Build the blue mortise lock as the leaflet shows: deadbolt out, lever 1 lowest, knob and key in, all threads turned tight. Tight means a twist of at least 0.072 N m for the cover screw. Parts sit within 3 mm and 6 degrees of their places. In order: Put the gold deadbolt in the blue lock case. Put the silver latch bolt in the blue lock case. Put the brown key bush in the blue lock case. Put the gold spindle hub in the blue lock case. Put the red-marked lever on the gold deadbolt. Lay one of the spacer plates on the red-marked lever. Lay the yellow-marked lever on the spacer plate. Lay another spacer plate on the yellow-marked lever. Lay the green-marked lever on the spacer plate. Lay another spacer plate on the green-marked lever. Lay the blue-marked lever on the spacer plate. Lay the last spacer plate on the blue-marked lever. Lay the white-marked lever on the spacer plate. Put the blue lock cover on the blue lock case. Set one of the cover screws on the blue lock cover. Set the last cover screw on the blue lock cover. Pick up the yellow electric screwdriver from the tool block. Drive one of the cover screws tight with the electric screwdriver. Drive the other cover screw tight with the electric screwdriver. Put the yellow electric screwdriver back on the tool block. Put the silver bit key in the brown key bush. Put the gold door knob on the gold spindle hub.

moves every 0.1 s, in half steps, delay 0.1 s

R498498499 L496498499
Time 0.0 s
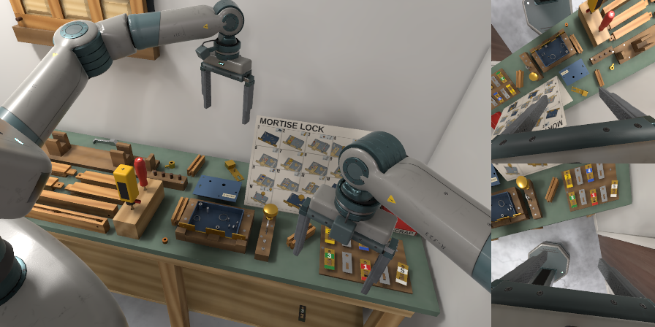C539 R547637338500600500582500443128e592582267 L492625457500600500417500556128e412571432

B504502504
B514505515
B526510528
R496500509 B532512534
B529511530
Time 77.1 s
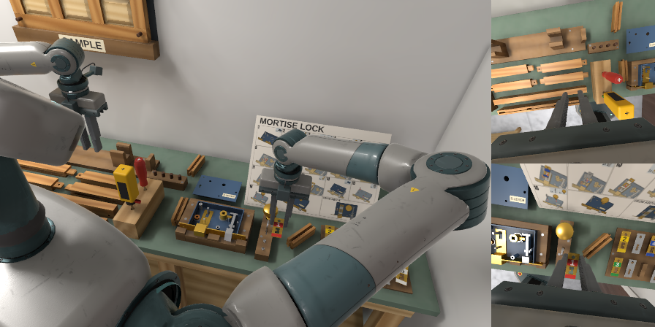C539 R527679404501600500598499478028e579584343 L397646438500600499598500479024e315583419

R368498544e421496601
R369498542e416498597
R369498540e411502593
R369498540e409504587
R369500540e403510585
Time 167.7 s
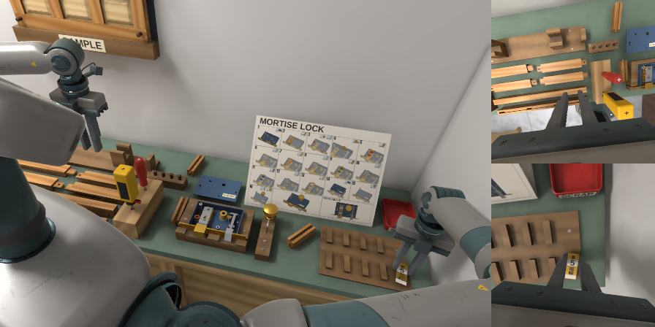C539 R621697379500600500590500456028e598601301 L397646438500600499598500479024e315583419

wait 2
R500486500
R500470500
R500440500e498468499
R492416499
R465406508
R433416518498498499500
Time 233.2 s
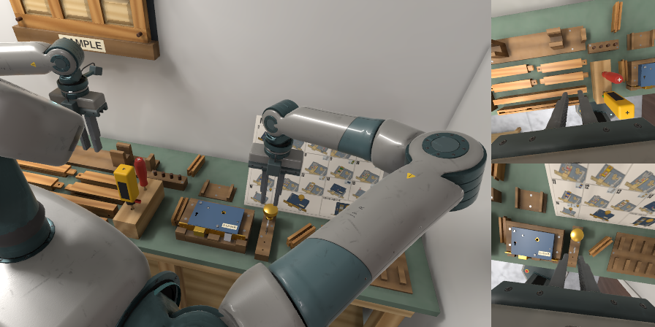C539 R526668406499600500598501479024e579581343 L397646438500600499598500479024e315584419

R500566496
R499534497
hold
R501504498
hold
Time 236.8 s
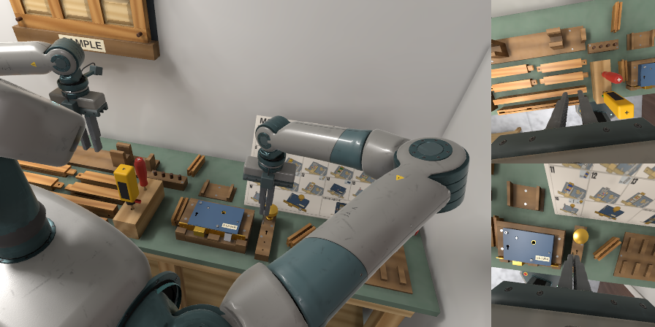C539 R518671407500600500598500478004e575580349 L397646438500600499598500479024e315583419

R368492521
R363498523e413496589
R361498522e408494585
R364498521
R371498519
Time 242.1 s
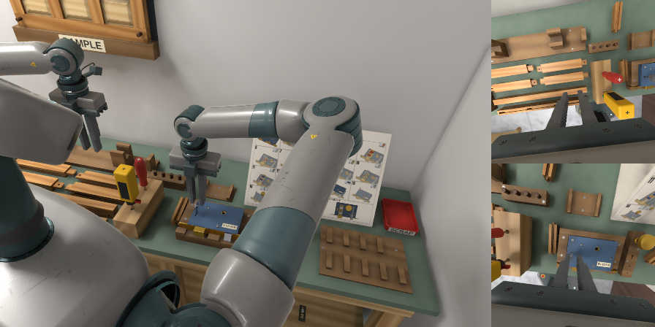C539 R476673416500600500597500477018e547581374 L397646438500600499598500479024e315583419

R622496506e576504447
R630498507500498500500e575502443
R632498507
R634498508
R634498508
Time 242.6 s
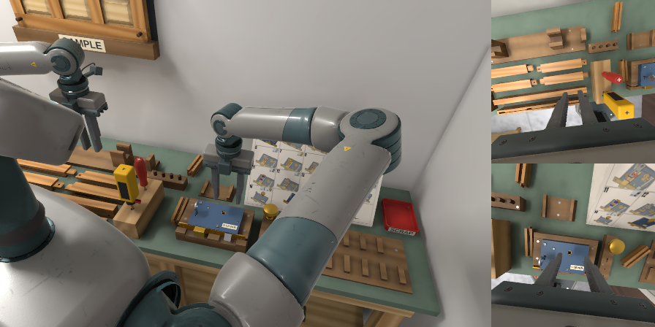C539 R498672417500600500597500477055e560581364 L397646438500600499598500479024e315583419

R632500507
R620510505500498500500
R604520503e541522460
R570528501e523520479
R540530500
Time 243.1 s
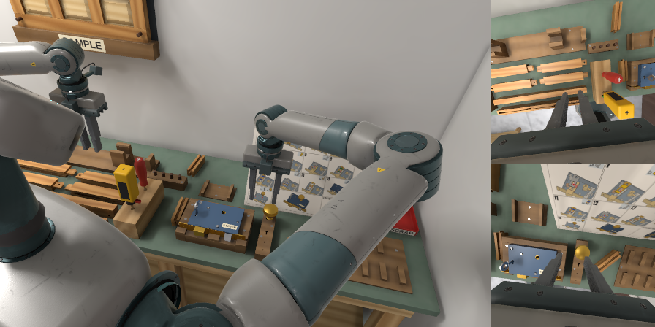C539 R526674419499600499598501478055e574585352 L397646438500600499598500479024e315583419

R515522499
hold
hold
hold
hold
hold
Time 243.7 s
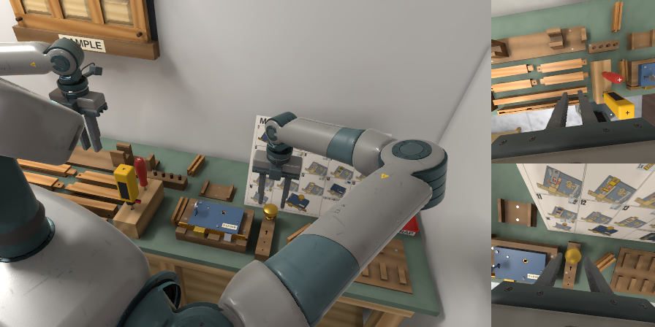C539 R529678420500600500598500478055e574587352 L397646438500600499598500479024e315583419

hold
R501510496
R501522496
R500538496
R501544496
R501542496
R501536496
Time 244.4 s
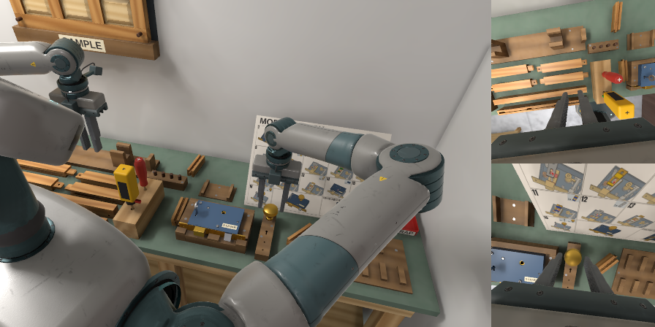C539 R529684419500600499598500478055e574591352 L397646438500600499598500479024e315583419

hold
R499510497
hold
hold
R501498498502500501484
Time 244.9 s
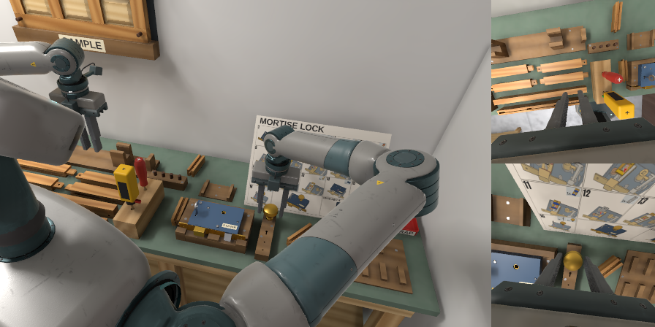C539 R529688419500600499598500478055e574593353 L397646438500600499598500479024e315583419

hold
hold
hold
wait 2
R501490496
R501480496
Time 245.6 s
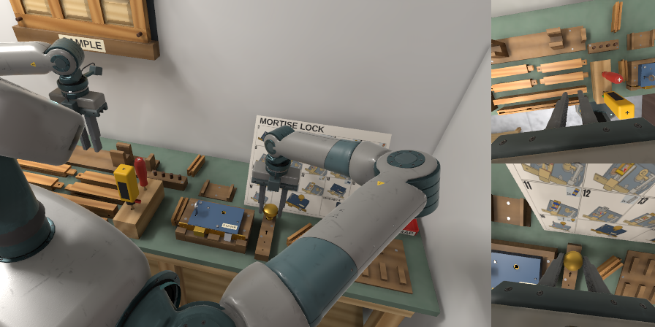C539 R529688419500600500598500478047e575593353 L397646438500600499598500479024e315583419

R501468498
R501460498
R501450498e493468502
R497440497e494462498
R480428497
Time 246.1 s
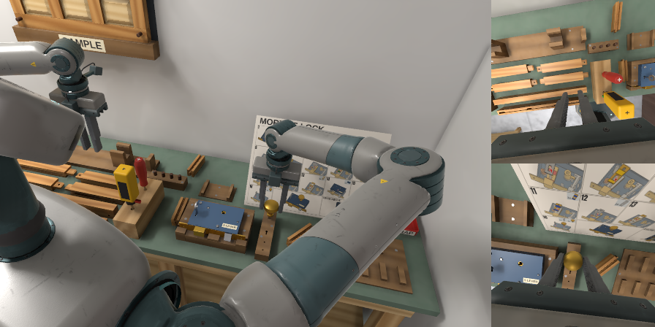C539 R529681419500600500598500478047e574588351 L397646438500600499598500479024e315583419

R455424494
R422440492
R395466490
R378488490e442484557
R373496490
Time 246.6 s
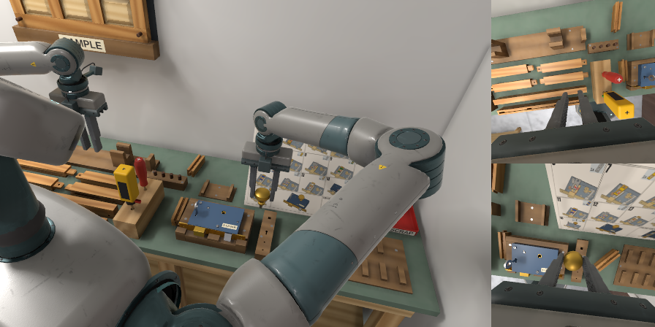C539 R516670419500600500598500478047e568581357 L397646438500600499598500479024e315583419

R381500491
R395502490
R426510491
R455516494
R481516495
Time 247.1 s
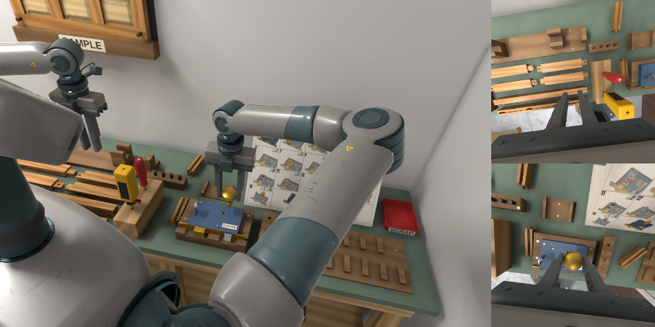C539 R495671417500600500598500478047e559580365 L397646438500600499598500479024e315583419

hold
hold
hold
hold
hold
hold
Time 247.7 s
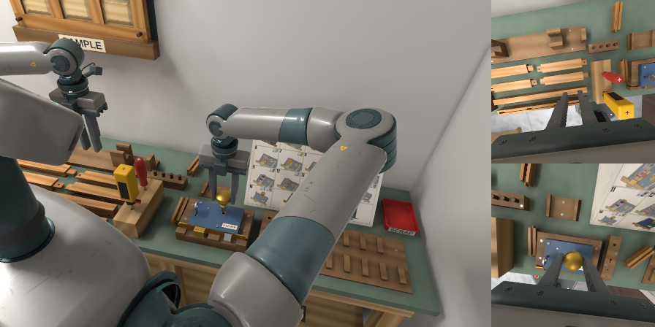C539 R493673417499600500598501478047e557582367 L397646438500600499598500479024e315583419

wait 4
R501504498500502500500
R501512498
R501514498
R501512498
R501506498
R500504496
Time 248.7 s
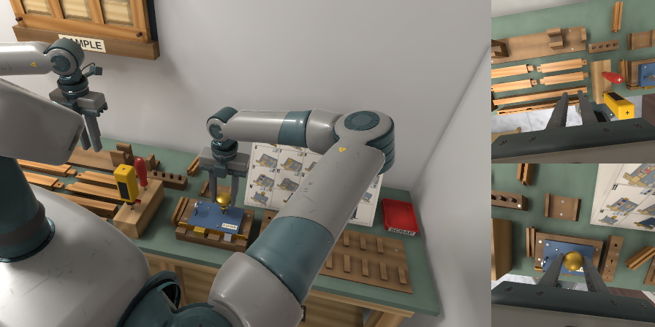C539 R493676417500600500597500478047e557583367 L397646438500600499598500479024e315583419

hold
hold
hold
R501502498
R501508498
R501514498
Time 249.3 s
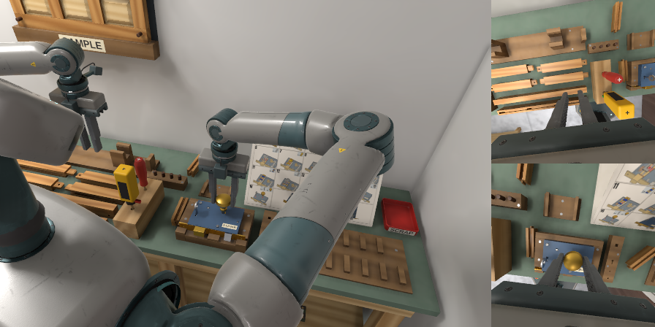C539 R493677417500600500597500478047e557584367 L397646438500600499598500479024e315583419

R501518496e495512507
R501516496e496506505
R501512496
hold
hold
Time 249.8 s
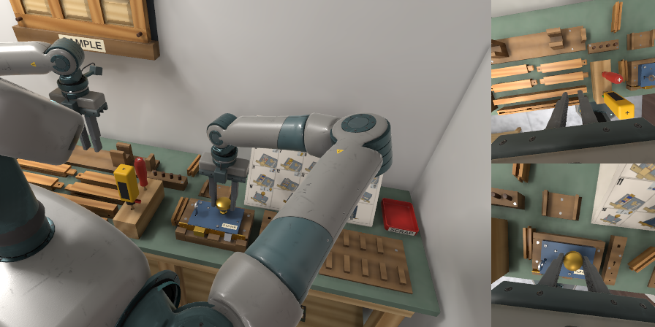C539 R493680417500600500597500477047e557585368 L397646438500600499598500479024e315583419

R501498498
hold
hold
R501498498500500500510
R501498498500500500509
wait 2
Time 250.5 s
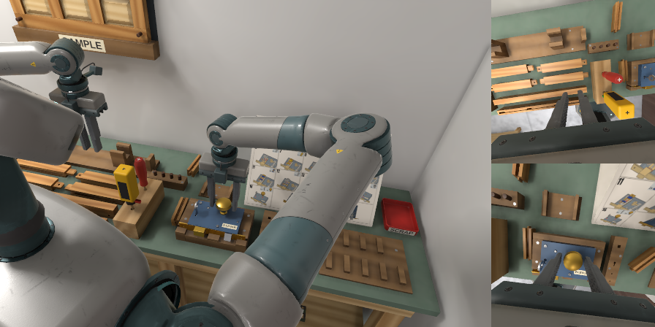C539 R493680417500600500597500478056e557585368 L397646438500600499598500479024e315583419

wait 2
R500488496
R500476496
R501462496
R501454496
R501440496
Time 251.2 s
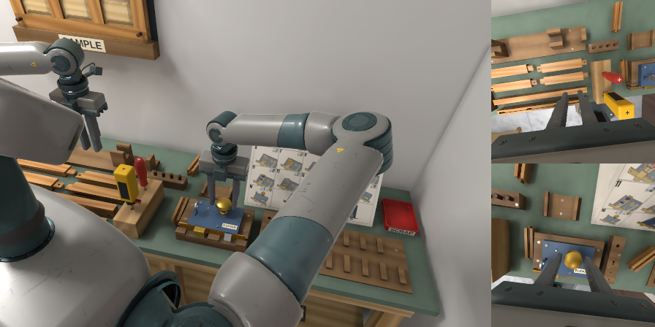C539 R493676417500600500597500478056e557583367 L397646438500600499598500479024e315583419

R500424496
R496406481
R493394463500500500540e502434473
R489396444500500500540e506430466
R487406437500500500527
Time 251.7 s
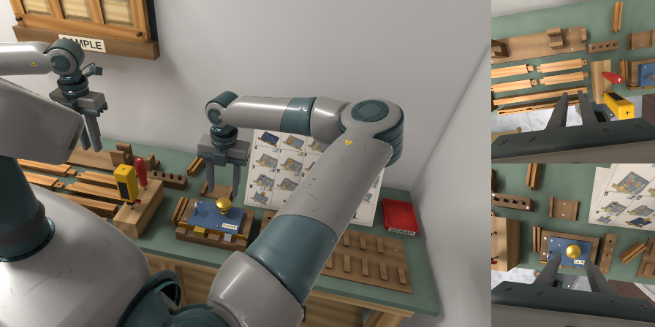C539 R492660414500600500597500477088e558571362 L397646438500600499598500479024e315583419

R488430442
R490452458
R495476474
hold
R500496494
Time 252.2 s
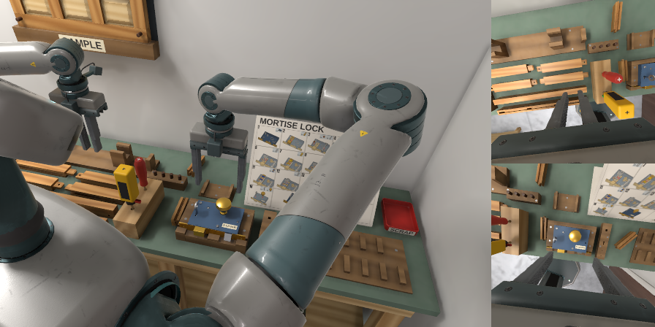C539 R490648405500600500597500478100e559565358 L397646438500600499598500479024e315583419

hold
hold
hold
hold
hold
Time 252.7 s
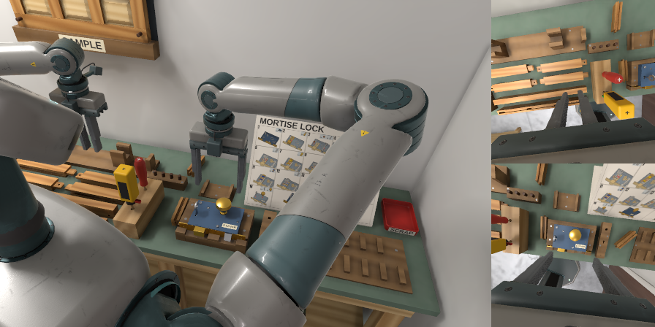C539 R490648405500600500597500478100e559564358 L397646438500600499598500479024e315583419

hold
hold
hold
hold
hold
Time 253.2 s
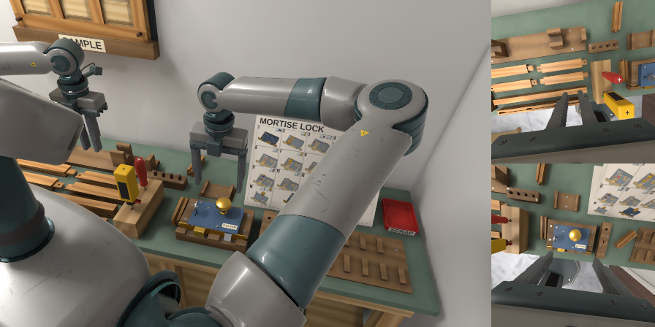C539 R490648405500600500597500478100e559565358 L397646438500600499598500479024e315583419

done
